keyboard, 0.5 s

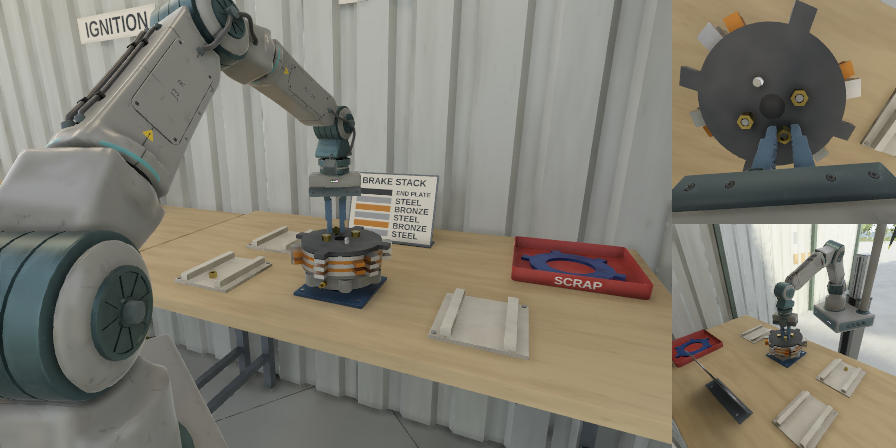R -4 236 833, 1 100 0, -100 1 0, 16. Base. Camera 370, 0 27 96, 100 2 0

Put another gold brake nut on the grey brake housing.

> q25 z14 B 0 0 0.1
